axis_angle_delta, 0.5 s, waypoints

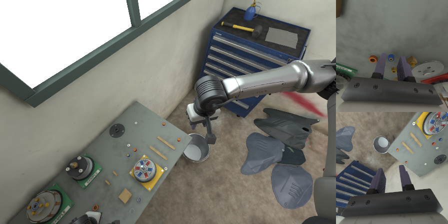R 400 -230 347, 0 0 -100, 16 99 1, 35. L 266 296 44, 7 12 -99, -86 51 0, 30. Base. Head -24 59. Camera 222 -28 826, 47 -21 -85, -41 -91 0

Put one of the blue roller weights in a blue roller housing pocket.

right position: 0.0 0.0 0.0
left position: 0.0 -0.1 -2.9
base: 0.0 0.0 0.0
